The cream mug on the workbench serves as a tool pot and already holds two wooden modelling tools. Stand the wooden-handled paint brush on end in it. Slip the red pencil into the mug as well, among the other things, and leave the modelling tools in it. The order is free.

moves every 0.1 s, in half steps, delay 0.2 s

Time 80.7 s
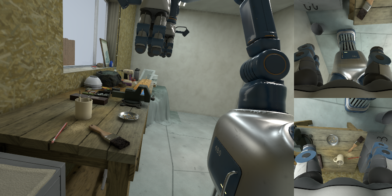C514 R519494420500600500494500400114t500428616i515570617m485570617e595421423 L503497342500600500507500600115t500572616i515429617m485429617e566424301

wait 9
R500502498
R487518488500504500500t500505500i500494500m500494500
R472538475500510500500t500511500i500488500m500488500
R460554463500514500500t500511500i500489500m500489500
R452564457500514500500t500510499i500490499m500490499
R445574450500516500500t500510499i500490499m500490499
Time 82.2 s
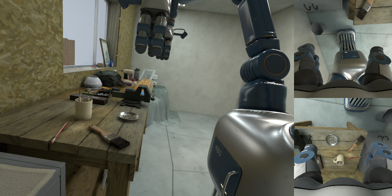C514 R516498418500600500490500401109t500433617i515565618m485565618e590422422 L504497342500600500507500600115t500572616i515429617m485429617e566424301

R440580445500520502500t500511500i500489500m500489500 L502498500
R438584443500520502500t500501500i500499500m500499500
R438586443500520500500t500508500i500494500m500494500
R440588445500522500500t500504500i500496500m500496500
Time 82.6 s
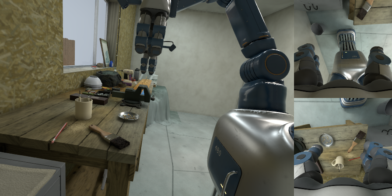C514 R505514407500600500477500403084t500446616i515552617m485552617e574428419 L503497342500600500507500600115t500572616i515429617m485429617e566424301

R440588447500522502500
R445592452498520502500t500504500i500497500m500497500
R452596457498520502500t500511499i500491499m500491499
R463594467500520502500t500502500i500498500m500498500
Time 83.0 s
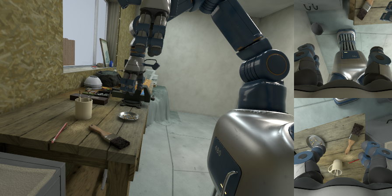C514 R491534395501600500462501408074t500451616i515548618m485548618e554439411 L503497342500600500507500600115t500572616i515429617m485429617e566424301

R470588473500516502500t500498500i500501500m500501500
R478578480500514502500
R485568485500512502500
R488554490500510502500
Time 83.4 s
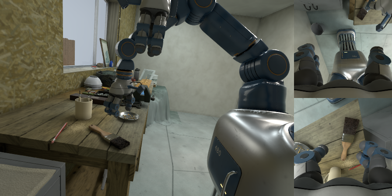C514 R483552387501600500450500413065t500456616i515544617m485544617e541453404 L503497342500600500507500600115t500572616i515429617m485429617e566424301

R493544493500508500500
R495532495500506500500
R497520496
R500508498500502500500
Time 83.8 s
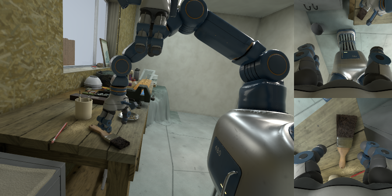C514 R479567384500600500442500418071t500452616i515546617m485546617e535462400 L503497342500600500507500600115t500572616i515429617m485429617e566424301

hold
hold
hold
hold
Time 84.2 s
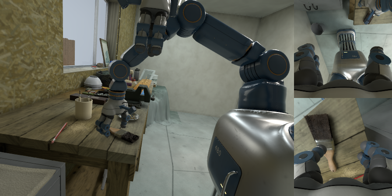C514 R479570383501600500441501419071t500452616i515546617m485546617e534464399 L503497342500600500507500600115t500572616i515429617m485429617e566424301

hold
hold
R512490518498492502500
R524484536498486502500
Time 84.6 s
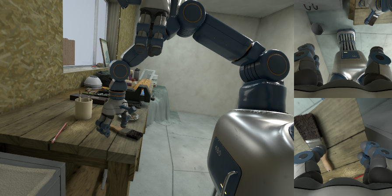C514 R479570384500600500441501419071t500452616i515546617m485546617e534464399 L503497342500600500507500600115t500572616i515429617m485429617e566424301

R530488545500484500500
R531498543500484500500
R526506536500486500500
R518508529500488500500
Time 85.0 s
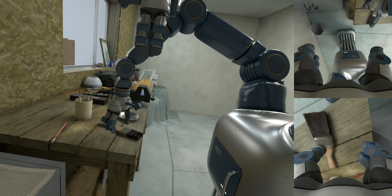C514 R483568390500600500448500415071t500452616i515546617m485546617e537460405 L504497342500600500507500600115t500572616i515429617m485429617e566424301

R512506520500492500500
R509504513500496500500
R505502505
hold
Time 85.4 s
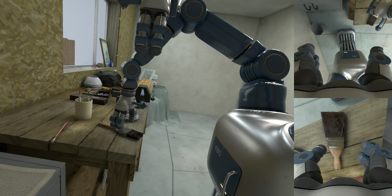C514 R487569396499600500456499410071t500452616i515546617m485546617e539458410 L503497342500600500507500600115t500572616i515429617m485429617e566424301

hold
R500502502
R503506504
R503508505
R503508505
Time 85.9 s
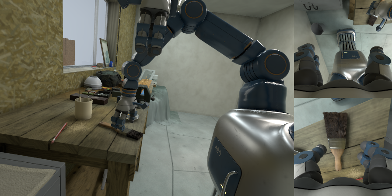C514 R487570397499600500456499410071t500452616i515546617m485546617e539459410 L503497342500600500507500600115t500572616i515429617m485429617e566424301

R504508507
R504510507500498500500
R503510505
R501508506
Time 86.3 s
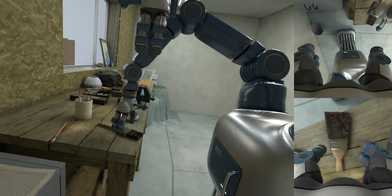C514 R488572399499600500456499410071t500452616i515546617m485546617e538460411 L503497342500600500507500600115t500572616i515429617m485429617e566424301

R501508506
R503508505
R504508507
R504508507502498498500
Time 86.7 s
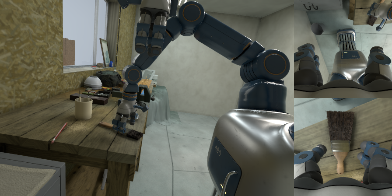C514 R488574400499600500457499410071t500452616i515546617m485546617e538461412 L503497342500600500507500600115t500572616i515429617m485429617e566424301

R501508506
R500510502500500500500
R502510500
R502510500
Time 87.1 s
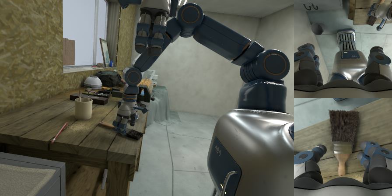C514 R489576401500600500458500409071t500452616i515546617m485546617e537462412 L503497342500600500507500600115t500572616i515429617m485429617e566424301

R500510500
R500510500
R500510500
R500510500
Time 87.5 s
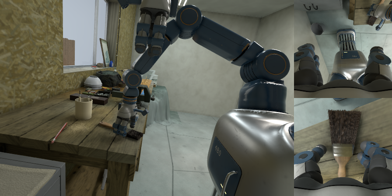C514 R489579401500600500458500409071t500452616i515546617m485546617e536464412 L503497342500600500507500600115t500572616i515429617m485429617e566424301

R502510500
R502514500
R500500500
hold
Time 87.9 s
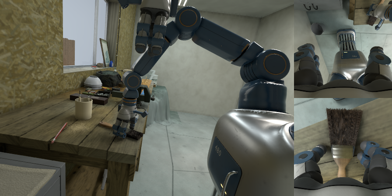C514 R489580401500600500458500409071t500452616i515546617m485546617e536465412 L504497342500600500507500600115t500572616i515429617m485429617e566424301

R500500500m500501500
hold
hold
hold
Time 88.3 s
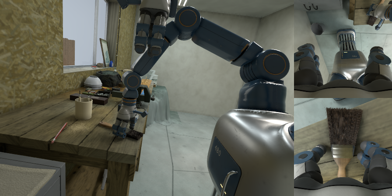C514 R488580401500600500458500409071t500452616i515546617m485546617e536465412 L503497342500600500507500600115t500572616i515429617m485429617e566424301

Rt500503498i500498498m500497498
Rt500505497i500495497m500495497
R502502500t500505497i500495497m500495497
Rt500505497i500495497m500495497
Rt500504497i500496497m500496497
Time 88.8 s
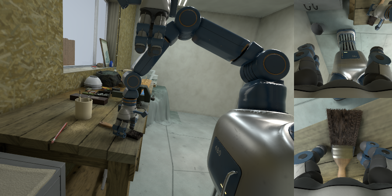C514 R489580401500600500458500409067t500454615i515544616m485544616e536465412 L503497342500600500507500600115t500572616i515429617m485429617e566424301

Rt500504497i500496497m500496497
Rt500502500i500498500m500498500
Rt500501499i500499499m500499499
Rt500503499i500498499m500498499
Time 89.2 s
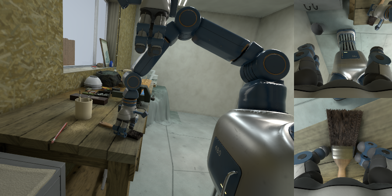C514 R489580401500600500458500409054t500460611i515538612m485538612e536465412 L503497342500600500507500600115t500572616i515429617m485429617e566424301

R500500502t500506498i500495499m500495499
R500502502t500500499i500500499m500500499
R500504500
R502506500t500500498i500499498m500499498
Rt500504498i500496498m500496498
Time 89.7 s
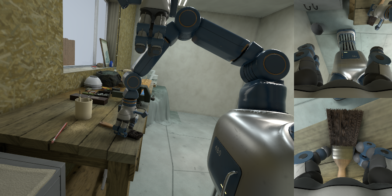C514 R489581402500600500458500409049t500463610i515536611m485536611e536466412 L503497342500600500507500600115t500572616i515429617m485429617e566424301

hold
R500498500t500499500i500495499m500501500
Rt500503498i500498499m500497499
Rt500508497i500495498m500494498
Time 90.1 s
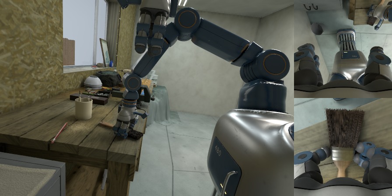C514 R489582401500600500458500409048t500464608i515534610m485534610e535466412 L503497342500600500507500600115t500572616i515429617m485429617e566424301

Rt500513495i500493497m500491497
R500494500
R500486500t500512495i500491497m500490497
R502474500i500490497
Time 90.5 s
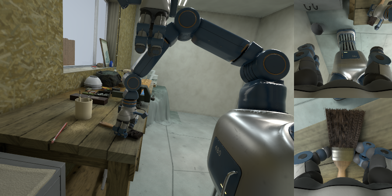C514 R489581401500600500458500409045t500466608i515533609m485534609e535466412 L503497342500600500507500600115t500572616i515429617m485429617e566424301

R502464500
R500454498m500490496
R502450500
R502456500
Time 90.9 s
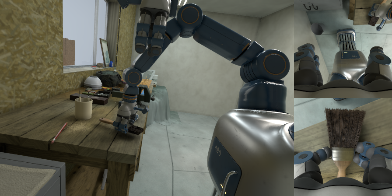C514 R489575402500600500458500409045t500466608i515533609m485534610e537463412 L503497342500600500507500600115t500572616i515429617m485429617e566424301

R500466500
R500480500
hold
hold
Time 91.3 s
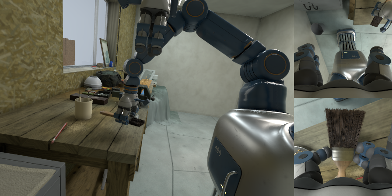C514 R489567401500600500458500409045t500466608i515533609m485533609e541456413 L503497342500600500507500600115t500572616i515429617m485429617e566424301

hold
hold
R487498496495512507500
R472496491491524514500
R461492489488534521500
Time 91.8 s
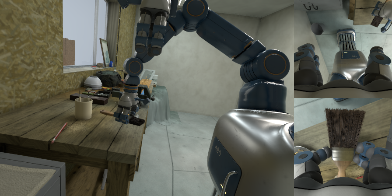C514 R488566401500600500457499410045t500466608i515533609m485533609e541456413 L503497342500600500507500600115t500572616i515429617m485429617e566424301

R453488489484542524500
R447482488481548526500
R443476491477552529500
R442470493473552530500
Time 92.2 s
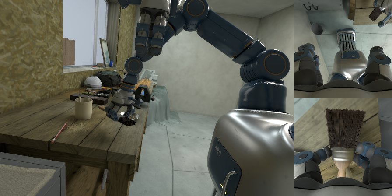C514 R479565399483598492435482426045t500466608i515533609m485533609e541456414 L503497342500600500507500600115t500572616i515429617m485429617e566424301

R440468498473552528500
R441464502471552526500
R444460503467550527500
R446456507467548527500
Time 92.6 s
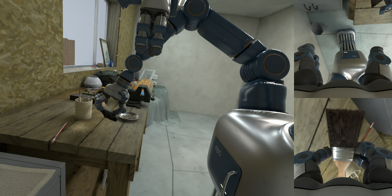C514 R466558398458589485419455463045t500466608i515533609m485533609e542454415 L503497342500600500507500600115t500572616i515429617m485429617e566424301

R449452510465548528500
R452448514463546528500
R455446519461544528500
R458442523459544529500
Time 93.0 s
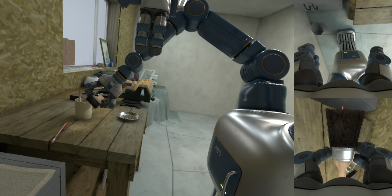C514 R454549400435574483424435508045t500466608i515533609m485533609e544454419 L503497342500600500507500600115t500572616i515429617m485429617e566424301

R460440526459542529500
R465438529457540529500
R470438533457536529500
R474440534459532529500
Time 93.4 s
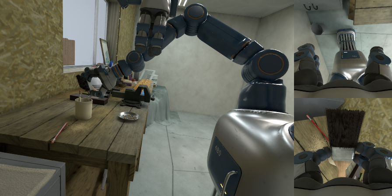C514 R446538404418556487445430547045t500466608i515533609m485533609e546457428 L503497342500600500507500600115t500572616i515429617m485429617e566424301

R480442533461530528500
R486448529464526526500
R491454526470520522500
R495462524475516519500
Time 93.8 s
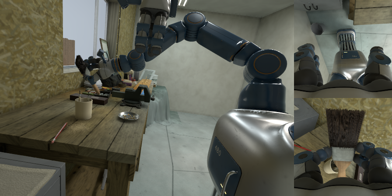C514 R439523412405532497479444581045t500466608i515533609m485533609e549461437 L503497342500600500507500600115t500572616i515429617m485429617e566424301

R496468521479512517500
R497476515484508513500
R498482511488506511500
R501490506
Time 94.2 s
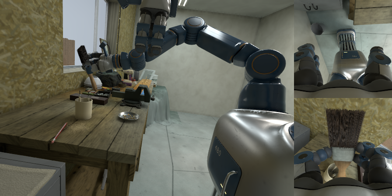C514 R438515417402519504496459591045t500466608i515533609m485533609e551464442 L503497342500600500507500600115t500572616i515429617m485429617e566424301

R502496502498502502500
hold
hold
hold
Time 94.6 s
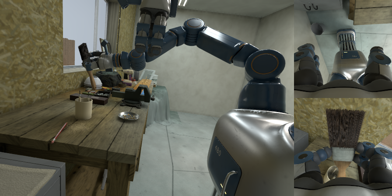C514 R438514419401515506500463593045t500466608i515533609m485533609e552465443 L503497342500600500507500600115t500572616i515429617m485429617e566424301

hold
hold
R500500498
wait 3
R484500503499502504500
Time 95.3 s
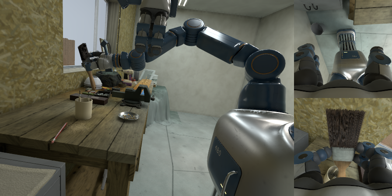C514 R438514418401515505499463593045t500466608i515533609m485533609e551465443 L503497342500600500507500600115t500572616i515429617m485429617e566424301

R466506505498506511500
R460522504496506511500
R464540505496504511500
R480556504
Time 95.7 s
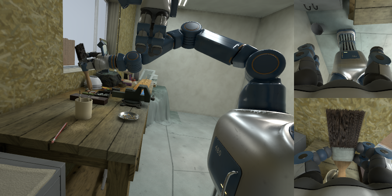C514 R433515419401510508504464593045t500466608i515533609m485533609e549469442 L504497342500600500507500600115t500572616i515429617m485429617e566424301

R496568501
R502570502
R502568502
R502560500
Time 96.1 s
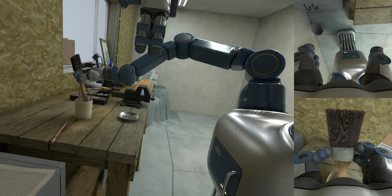C514 R429528420401507509506465594045t500466608i515533609m485533609e543482441 L503497342500600500507500600115t500572616i515429617m485429617e566424301

R502552500
R502544500
R502538500
R500530500
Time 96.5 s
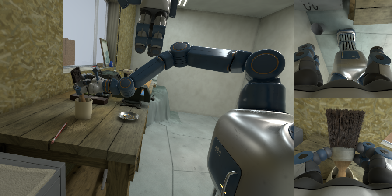C514 R429541420401507509506465594045t500466608i515533609m485533609e541492440 L503497342500600500507500600115t500572616i515429617m485429617e566424301

R500522500
R502510500
hold
hold
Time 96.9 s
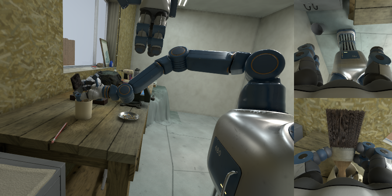C514 R429547420401507509506465594045t500466608i515533609m485533609e540498439 L503497342500600500507500600115t500572616i515429617m485429617e566424301

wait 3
R500498500
hold
R500498500
hold
hold
Rt500508497i500493498m501492497
Rt500503499i500497499m500497499
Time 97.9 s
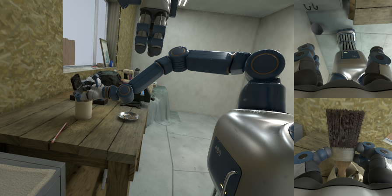C514 R429548420401507509506465594045t500466608i515533609m485533609e540498439 L503497342500600500507500600115t500572616i515429617m485429617e566424301

Rt500499500i500501500m500501500
Rt500499500
Rt500499501i500502501m500502501
Rt500498501i500502501m500502501
Rt500495503i500506503m500505503
Rt500491506i500508505m500507505
Rt500493505
